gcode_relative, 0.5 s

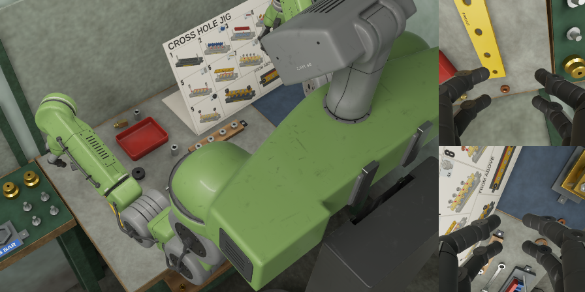R 529 -376 225, 0 0 -100, -88 -47 0, 24, tips 18 -20 146, 18 20 147, -18 20 146, -18 -20 147. L 629 246 124, 28 -9 -96, 31 95 0, 50, tips 18 33 147, 18 -33 146, -18 -33 146, -18 34 146. Base. Camera -235 446 1210, 48 -38 -79, -62 -79 1

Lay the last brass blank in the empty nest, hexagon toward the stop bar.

T1 G91 G1 X0.5 Y-0.4 Z-0.4 A0.0 B0.0 C0.0 S23.7
T2 G91 G1 X71.8 Y-115.9 Z-42.5 A-2.5 B-7.9 C2.9 S50.6
